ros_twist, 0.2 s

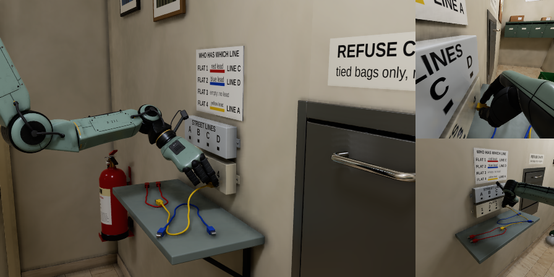R 680 128 102, 57 10 -82, 18 -98 1, 0, tips 17 45 147, 25 72 150, 8 54 76, -14 51 68. Camera 428 -977 434, 21 96 -18, 98 -22 0

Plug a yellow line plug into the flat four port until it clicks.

twist: {linear: {x: -0.014, y: -0.007, z: -0.001}, angular: {x: 0.00, y: 0.00, z: 0.00}}
gripper: {position: 0.000}
thumb: {thumb_x: 0.000, thumb_y: 0.000, thumb_z: 0.000}
index: {index_x: 0.000, index_y: 0.000, index_z: 0.000}
middle: {middle_x: 0.000, middle_y: 0.000, middle_z: 0.000}
ring: {ring_x: 0.000, ring_y: 0.000, ring_z: 0.000}
